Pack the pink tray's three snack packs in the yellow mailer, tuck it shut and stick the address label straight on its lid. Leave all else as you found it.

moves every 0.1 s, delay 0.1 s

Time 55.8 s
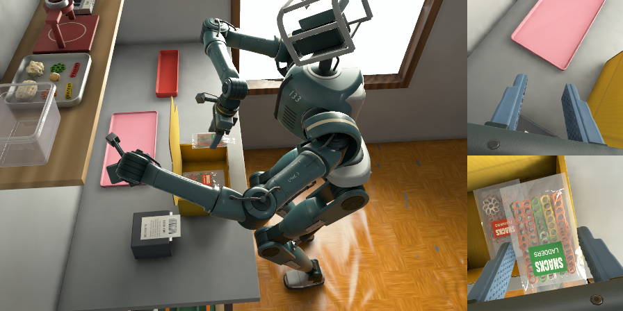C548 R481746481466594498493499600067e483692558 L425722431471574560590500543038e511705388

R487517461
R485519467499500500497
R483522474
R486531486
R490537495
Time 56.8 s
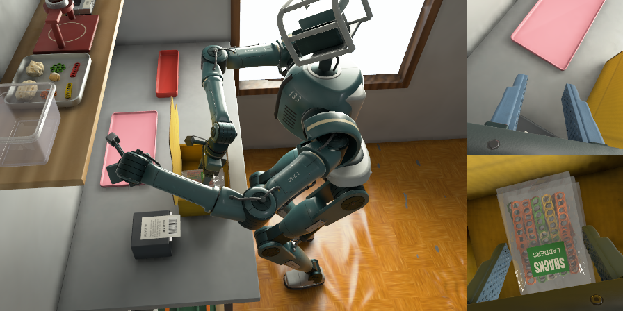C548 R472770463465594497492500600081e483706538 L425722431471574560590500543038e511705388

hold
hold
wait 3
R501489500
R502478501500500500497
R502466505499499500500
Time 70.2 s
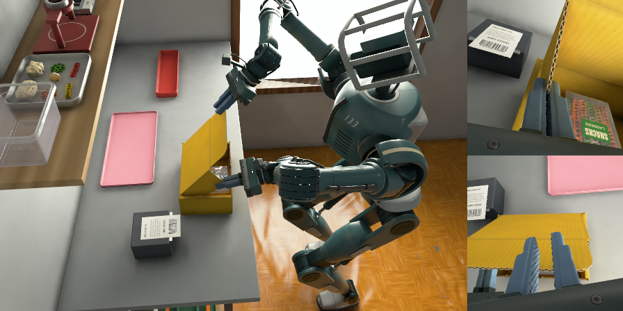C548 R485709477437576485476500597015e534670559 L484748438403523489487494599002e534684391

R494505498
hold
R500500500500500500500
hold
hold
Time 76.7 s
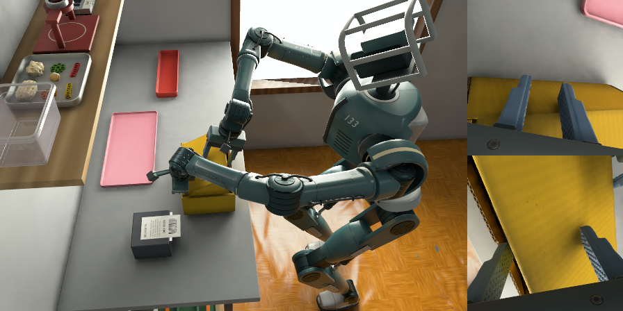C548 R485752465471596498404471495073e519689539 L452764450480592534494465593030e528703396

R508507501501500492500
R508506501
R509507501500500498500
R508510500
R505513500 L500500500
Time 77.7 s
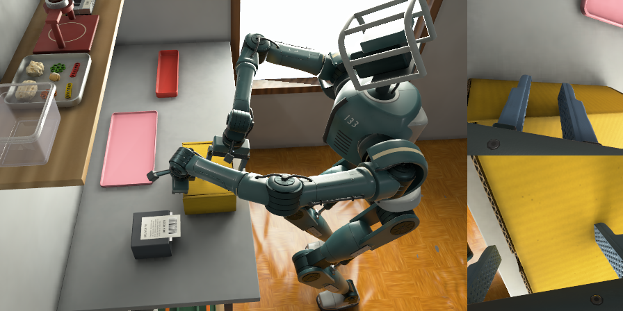C548 R491763466478598499403478495100e518695539 L453764450480592534494465593030e528703396

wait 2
R500505500
hold
L499501500
L498502499
hold
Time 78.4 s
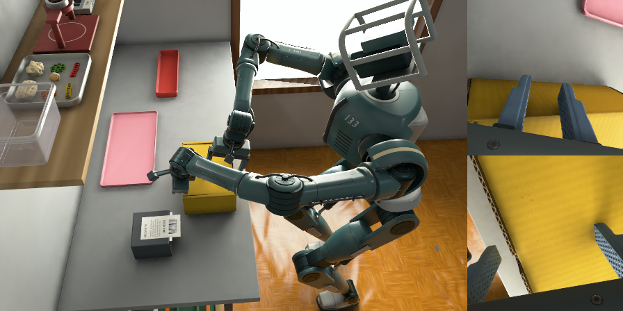C548 R491763466477597499403477495100e518695539 L453764450480592534494465593030e528703396

hold
hold
R500496500 L498498502499502502517
R500486501500500497460 L495495503497505504500
R503474505496501497460 L493491503495509506500
R506469511493502497460 L493487501494512508500
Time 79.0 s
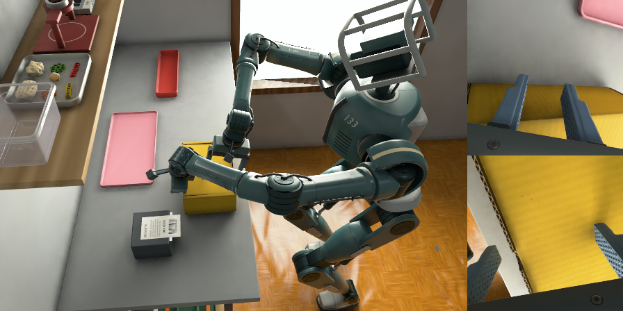C548 R491761466479598499402479495098e518694539 L451763450479592533498466594041e528702397

R502472519489504497460 L495485497493513510500
R494476524486505496460 L498485491493514511500
R483482525484506495460 L501487487493514510500
R474487522484506495500 L503489485493514510500
R468490520484506495500e509511527 L504492484493514510500
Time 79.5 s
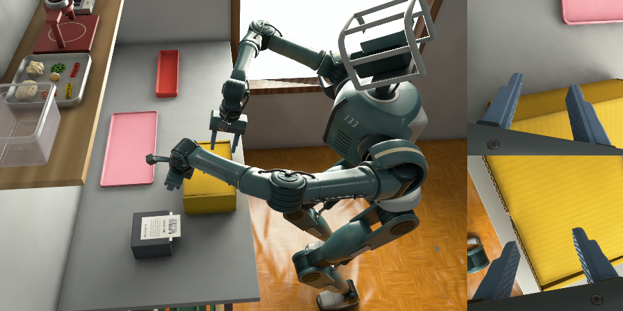C548 R489747476484596479401485507053e523693558 L450756448470591527526480595047e529697394

R467491518484506495500e508512522 L505493483493514510500
R469490517485506496500 L506493483493514510500e511489480
R472491517486505496500 L506494483493514510500
R478491514489504497500 L506495483492514510500
R485494511493503498500 L506496483492514510500
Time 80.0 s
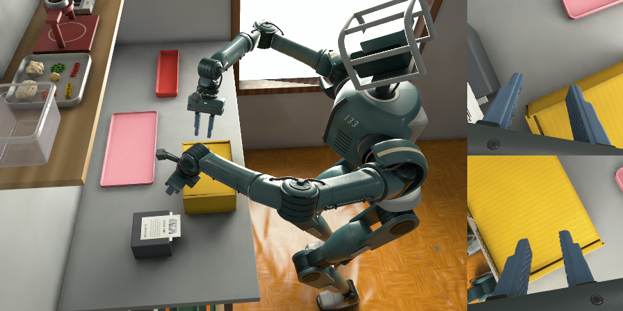C548 R473742486488588454402497520031e527700569 L452752439459588524552500586047e535692383

R493496505496501500500 L507496484493513510500
L507497483493513510500
R500500500500500500500 L507497483493514510500
L506498484493514510500
L506498484493514511500
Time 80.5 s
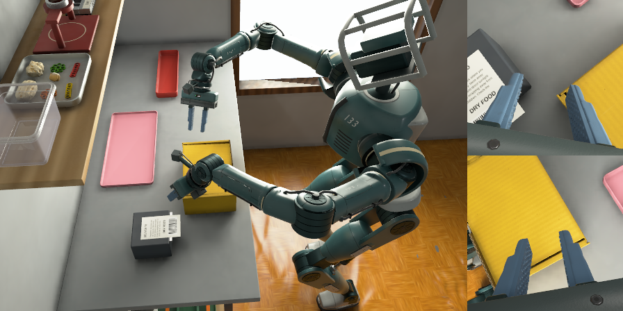C548 R469740489488585448402500522031e528702571 L456750429448582524571525566047e543691370

L506499484493514511500
L506500483493514510500
L506501483492514510500
L506502484492514510500
L506502484493514510500
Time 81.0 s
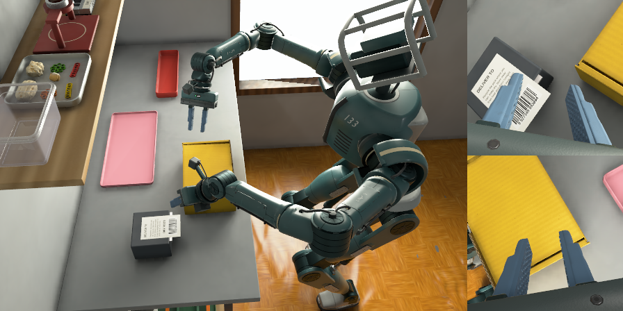C548 R469740489488585448402500522031e527702571 L459750421440575528577545544047e550693362

L505504484493514510500
L505505484493513510500e515505487
L504506485493513510500
L503506487494513509500
L502507490495510507500
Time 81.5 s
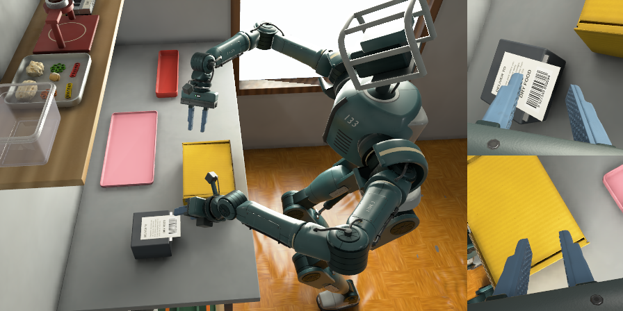C548 R469740489488585448402500522031e527702571 L462752413434567534575564517047e558696354

L501506493496507505500
L500503497498504503500
hold
hold
hold
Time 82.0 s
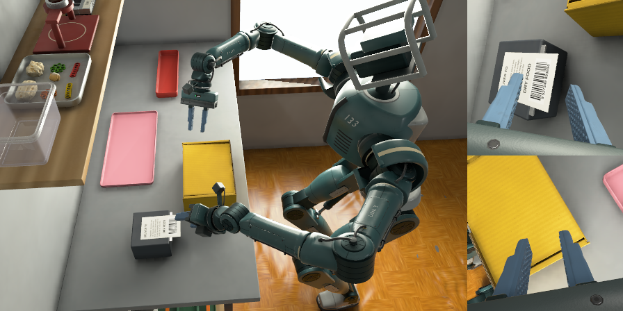C548 R469740489488585448402500522031e527702571 L462754409433564538570571505047e560699352

hold
hold
L501499500
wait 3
L500502499500499502491
L500503497499499506500
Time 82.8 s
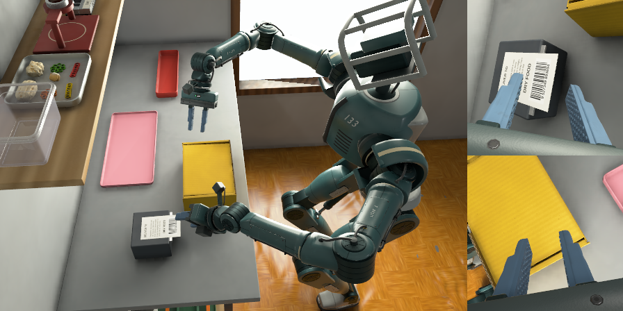C548 R469740489488585448402500522031e527702571 L462754409432563537570572505046e561699351

L500505495499499509500
L499506493499499512500
L499506493499499515500
L498507492499499515500
L489510498500499511500
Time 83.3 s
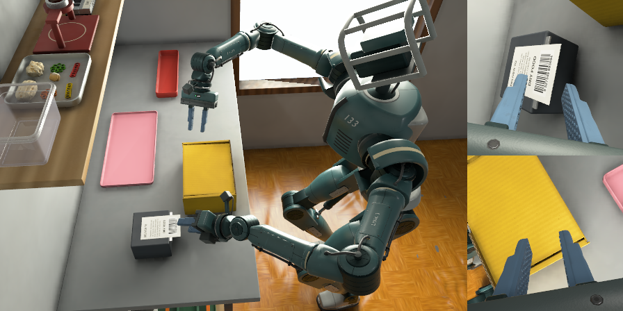C548 R469740489488585448402500522031e527702571 L462757406419548535552585505038e566710347

L479513504500499507500
L477512508
L482508506500500501476
L490502503
L496497501
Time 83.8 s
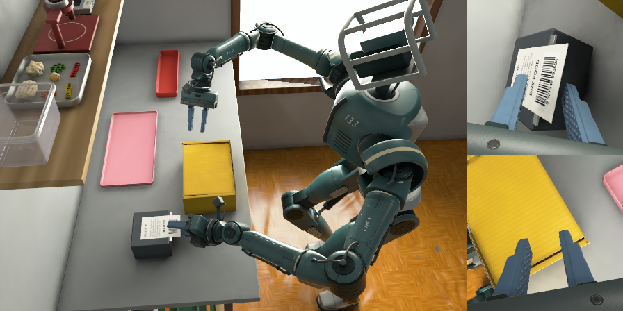C548 R469740489488585448403500522031e527702571 L453762408416543534547588505038e560718351

L499495500
L500496500
L500498500
hold
hold
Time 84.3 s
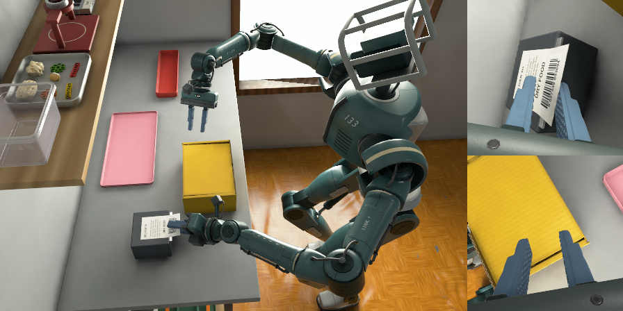C548 R469740489488585448402500522031e527702571 L453761408416543534547588505017e559717352

L499498500500500501486
hold
hold
hold
L500500500
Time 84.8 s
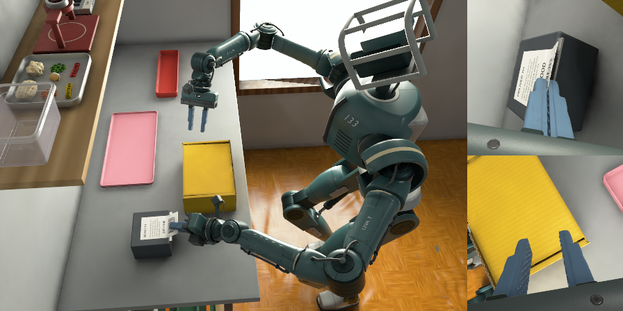C548 R469740489488585448402500522031e527702571 L453760408416542534546588505000e559717351

L501494500
L503486500
L507476500499500500500
L509471501
L506479501
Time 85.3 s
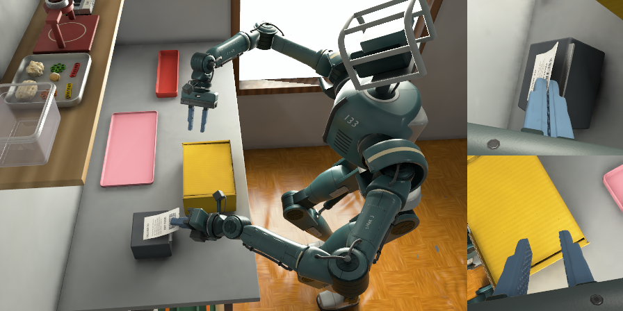C548 R469740489488585448402500522031e527702571 L455751408416542534546589504000e562711350

hold
hold
hold
L506495508500500499500
L511490516500500498500
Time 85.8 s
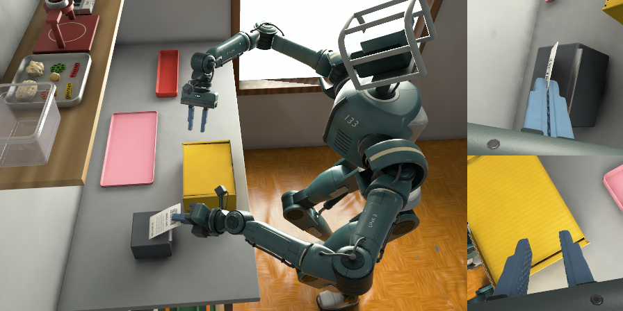C548 R469740489488585448402500522031e527702571 L456749410416543534547588504000e562710349

L516484527500500498500
L519481536501500497500
L521480543501501496500
L520481546500501496500
L519483548500501496500e479489515
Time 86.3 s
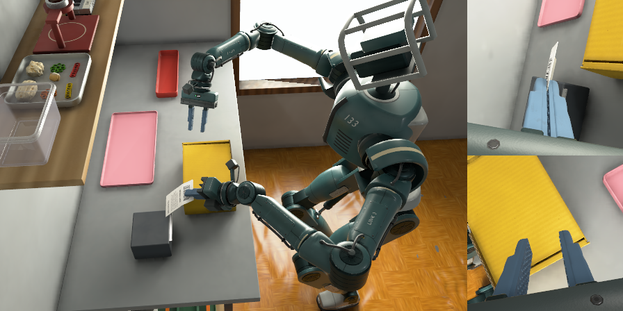C548 R469740489488585448402500522031e527702571 L465740426419547535552585505000e560708351

L519486549500500496500e475488520
L521490551501500496500e473490524
R500501499500500500479 L521495550501501496500e473494526
R500503492501499500500 L523503549500501497500e473496528
R500508483502498501500 L524511544500501497500
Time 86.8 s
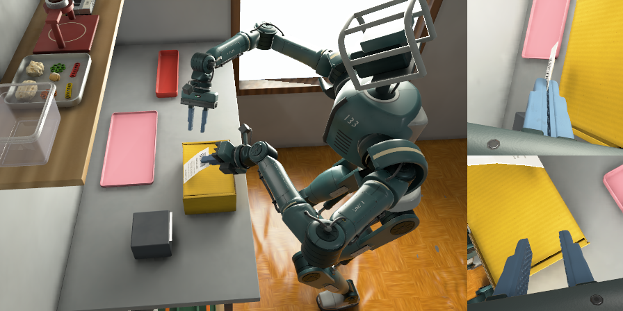C548 R469740488488585448402500522027e527702571 L476735453423552536558582505000e547703362

R501513471503496501500 L519523530
R501517463505494501500 L513531515501500498500
R501520457506493501500 L510534504501500499500
R500522458505494502500 L509531501
R500525471503496501500 L507525501e500515500
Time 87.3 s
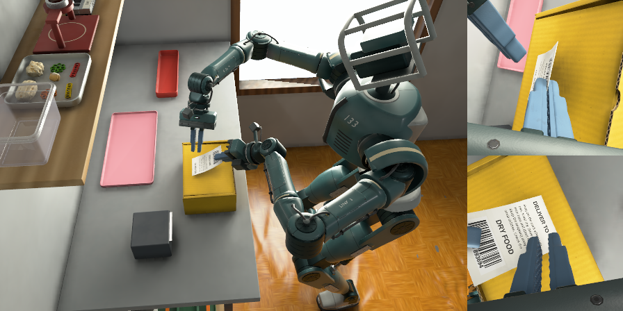C548 R469748470492589454401497512009e521703557 L485749464424555536560580505000e539709371

R500527486502498501500 L505519501e500510500
R500523496 L502511501e500506500
R500516499 Le500501499
R500508500
hold
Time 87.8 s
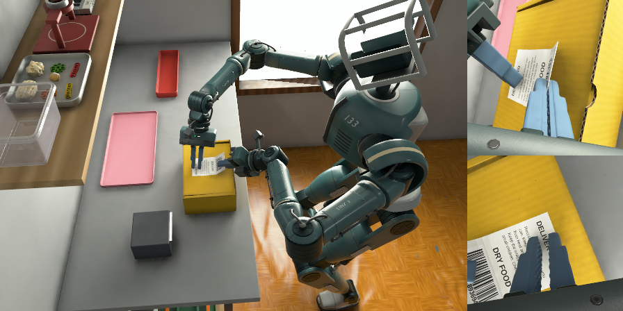C548 R469758464491589456401495510009e518707549 L486756464424554536560580505000e539714372

R500506500
hold
L500500500500500500512
hold
L500499500
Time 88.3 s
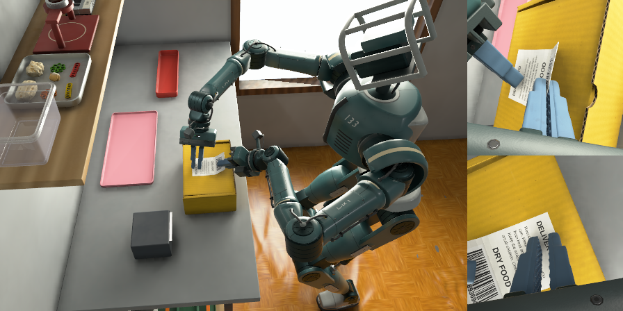C548 R469758464491589456401495510009e518707549 L486756464424554536560580504006e539714372

L501497499
L503495498
L509492495
R500505500 L514488493
R500500500 L515486491
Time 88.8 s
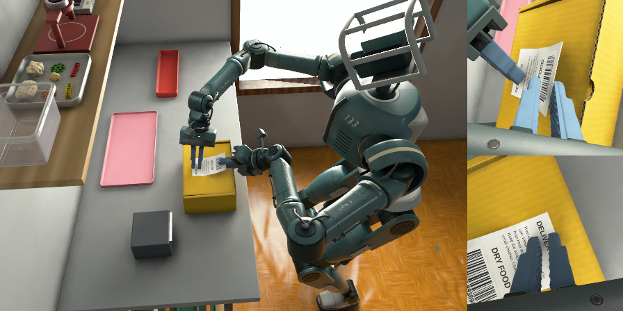C548 R469758464491589456401495510009e518707549 L490753463424555536560580504012e539713370

R501494500500500499519 L514485490500500500540
R506489501 L513480481500500500540
R514488502 L512474472500500500540
R527495503 L510472465500500500540
R534503503 L508473464500500500539e539483470
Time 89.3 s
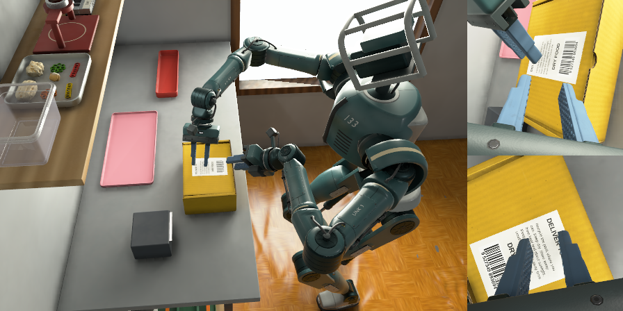C548 R473755465492589456401496510028e518705551 L497742453424554536560580505035e548707361

R526509502500500499500 L506478471
R512511501500499497500 L504485480
R503511501 L501493490
R500508500500500498500
R500505500500500503500 L500500500
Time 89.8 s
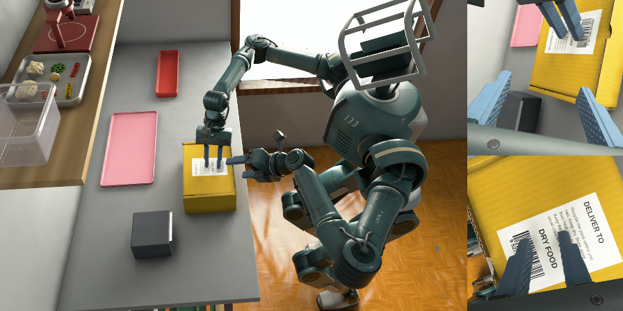C548 R482759466494589456400498509028e520706556 L499733441424554537560580505070e562702350

R500505500500500507500
R500505500500500506500
R500505500
hold
hold
hold
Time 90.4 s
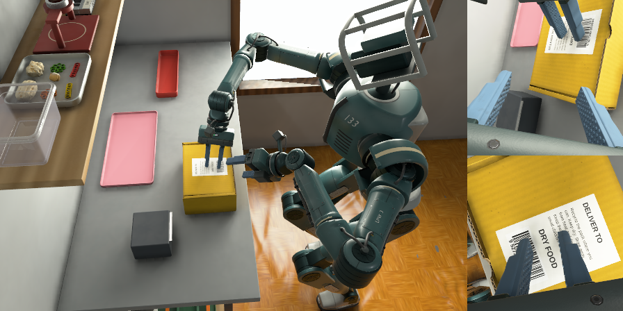C548 R482759466488588455401491509028e521706558 L499733441424554537560580505070e562702350

hold
L498500499
hold
hold
hold
R500495500e500492498
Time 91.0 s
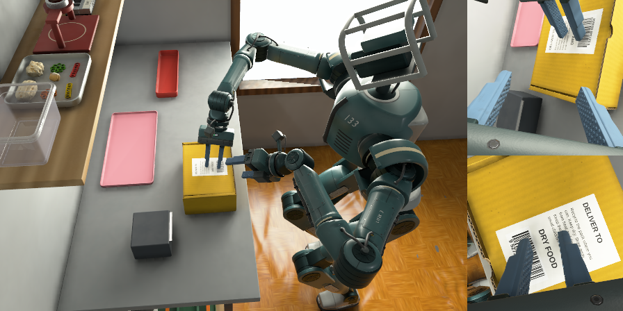C548 R482759466488589455401491509028e521706558 L499733441424554537560580505070e563702350

R500483502501500500540e502488502
R499468511500500501540e505486509 L500500500
R499461522500500500539e509484517 L501500501499500500500
R498461533
R498466537 L500500500
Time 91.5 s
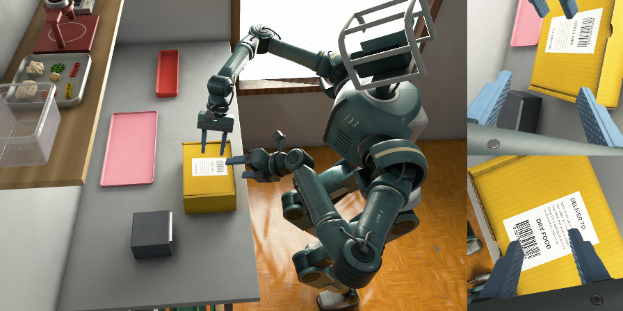C548 R482745472488589456401491509053e523700562 L499733441424555536560580504070e562702350

R498474532
R499483523
R500491512
hold
hold
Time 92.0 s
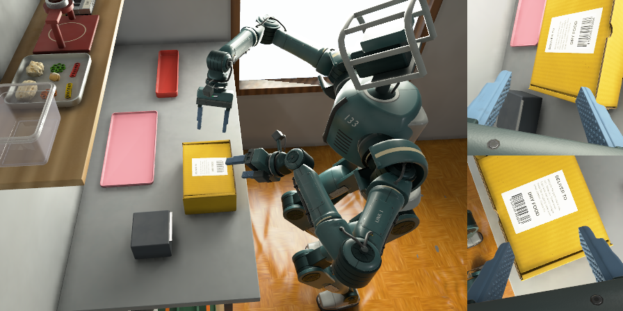C548 R482735484488589455401491509070e529696571 L499733441424555536560580504070e562702350

hold
hold
hold
hold
hold
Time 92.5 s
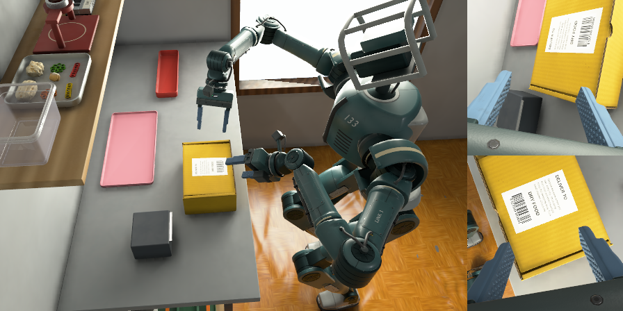C548 R482735484488589456401491509070e529696571 L499733441424555536560580504070e562702350

hold
hold
hold
hold
hold
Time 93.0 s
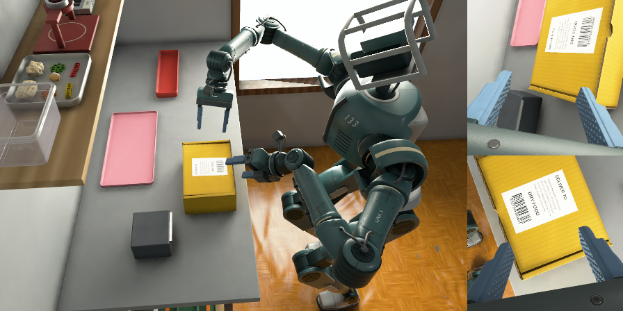C548 R482735484488589456401491509070e529696571 L499733441424555536560580504070e562702350

done
